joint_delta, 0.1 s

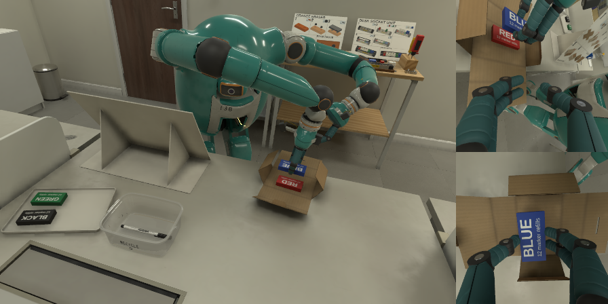R joints 123 19 -99 77 -70 75 121, 449 84 835, -9 -10 -99, -74 68 0, 37, tips 0 -27 145, 12 27 147, -12 28 147. L joints 22 78 -6 123 -59 64 -97, 349 198 876, -7 -79 -61, -56 -48 68, 26, tips 0 22 146, 12 -21 146, -12 -21 146. Torso joints 414. Base. Camera 1037 -358 1345, -78 29 -56, 32 95 4

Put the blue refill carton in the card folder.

R468481482483475471499485t500511497i500489497m500493498 L499500501500501500500501t500500500i500500500m500500500 B500500500
